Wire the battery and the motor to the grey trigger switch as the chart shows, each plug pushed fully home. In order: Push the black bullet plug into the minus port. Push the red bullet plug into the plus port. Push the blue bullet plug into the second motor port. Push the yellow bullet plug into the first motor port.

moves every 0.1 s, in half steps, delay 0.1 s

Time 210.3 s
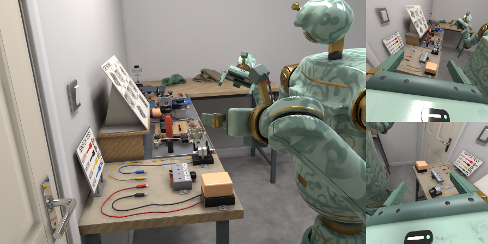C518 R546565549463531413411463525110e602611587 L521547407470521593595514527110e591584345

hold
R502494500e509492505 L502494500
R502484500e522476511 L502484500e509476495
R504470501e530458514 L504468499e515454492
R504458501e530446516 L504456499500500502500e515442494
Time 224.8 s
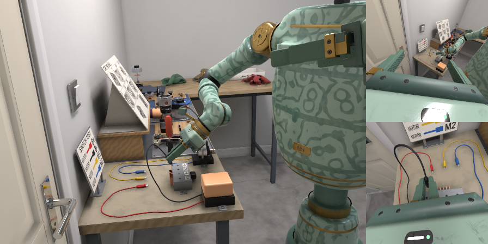C518 R481606485421560487485502599010e525558562 L538512361436521574577514562110e633540332

R531516518495500539500
R524520513495498537500
R513518508496498533500
R505514503498498529500
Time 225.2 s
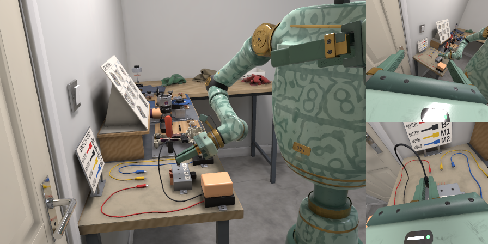C518 R488609489407532484484501599010e533565563 L538512361436521574577514562110e633540332

R502510500498500518500
R502504500499500508500
hold
R500500502500500502500
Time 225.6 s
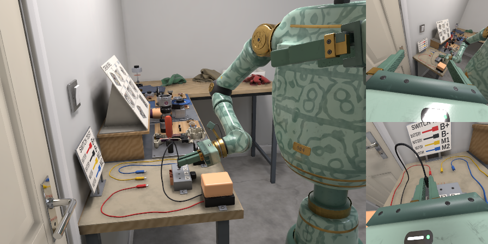C518 R489611489404521483483500599010e535567562 L538512361436521574577514562110e633540332

hold
hold
R498508500
R496518499
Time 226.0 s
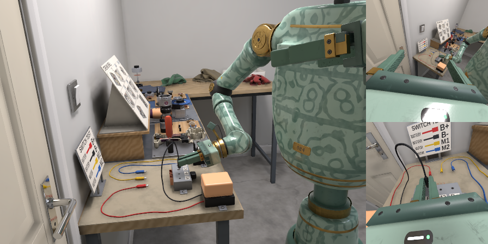C518 R489611489404521483483500599010e535567562 L538512361436521574577514562110e633540332

R498518498
R500516500
R502514500
R500514502500500498500
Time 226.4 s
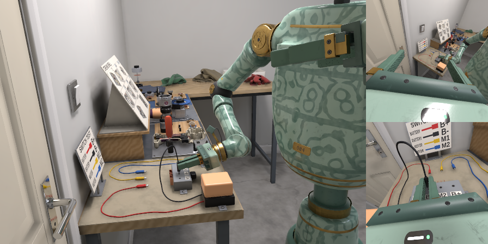C518 R488615489404521483483500599010e535569561 L538512361436521574577514562110e633540332

R500516502
R500520502501500496500
R500524502501500494500
R500524502
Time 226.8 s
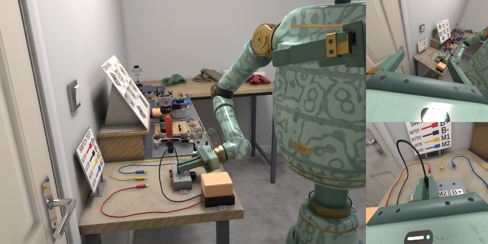C518 R488616488403520483483500599010e536570560 L539512361436521574577514562110e633540332

R502520502
hold
hold
R500514502
